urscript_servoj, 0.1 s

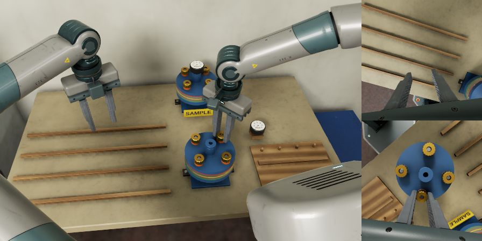R joints 127 14 -126 106 -58 60 121, 548 -41 982, 0 0 -100, 76 65 0, 26. L joints 115 49 -100 101 -72 96 -107, 586 297 1062, 0 0 -100, 36 -93 0, 50. Torso joints 640. Camera -33 176 1688, 68 -11 -73, -17 -99 -1
servoj([2.2118, 0.2506, -2.1909, 1.8446, -1.0154, 1.0557, 2.1159]) # right
rq_move(203) # right
servoj([2.0089, 0.8502, -1.7451, 1.7667, -1.2604, 1.6675, -1.8708]) # left
rq_move(156) # left
set_torso([0.640])

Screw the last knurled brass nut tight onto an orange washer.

servoj([2.2708, 0.2046, -2.2785, 1.8465, -0.9346, 0.9809, 2.5584]) # right
rq_move(227) # right
rq_move(155) # left
